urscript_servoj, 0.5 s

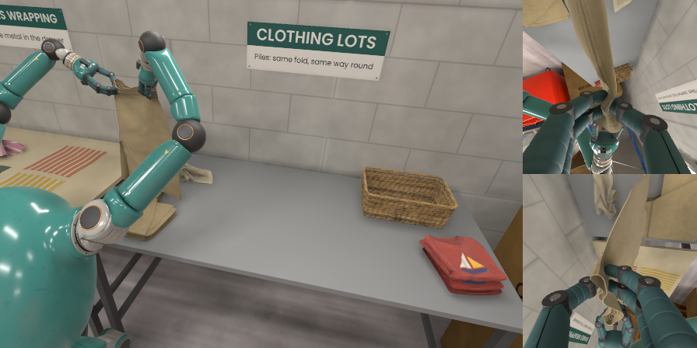R joints 157 71 -72 77 -63 93 54, 526 -144 491, 44 43 -79, -89 13 -43, 0, tips 0 -15 145, 12 1 146, -12 0 146. L joints 140 59 -59 66 -46 77 36, 548 7 489, 10 -85 -52, 92 -12 38, 0, tips 0 5 145, 12 -11 147, -12 -12 146. Torso joints 360. Base. Camera -439 -762 828, 84 17 -52, 22 -97 4
servoj([2.7373, 1.2428, -1.2482, 1.3409, -1.1049, 1.6296, 0.9426]) # right
rq_move(255) # right
set_thumb([0.000, -0.015, 0.145]) # right
set_index([0.012, 0.001, 0.146]) # right
set_middle([-0.012, 0.000, 0.146]) # right
servoj([2.4460, 1.0261, -1.0270, 1.1596, -0.7952, 1.3388, 0.6327]) # left
rq_move(255) # left
set_thumb([0.000, 0.005, 0.145]) # left
set_index([0.012, -0.011, 0.147]) # left
set_middle([-0.012, -0.012, 0.146]) # left
set_torso([0.360])
set_base([0.000, 0.000, 0.0000])

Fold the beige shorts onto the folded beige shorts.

servoj([2.6760, 1.3440, -1.1476, 1.6012, -1.0290, 1.6321, 1.1462]) # right
set_thumb([0.000, 0.012, 0.131]) # right
set_index([0.012, -0.020, 0.134]) # right
set_middle([-0.012, -0.020, 0.135]) # right
servoj([2.4313, 1.1805, -1.0566, 1.4786, -0.7538, 1.2714, 0.8141]) # left
set_thumb([0.000, -0.020, 0.129]) # left
set_index([0.012, 0.012, 0.136]) # left
set_middle([-0.012, 0.008, 0.137]) # left
set_base([0.000, 0.000, -0.0001])
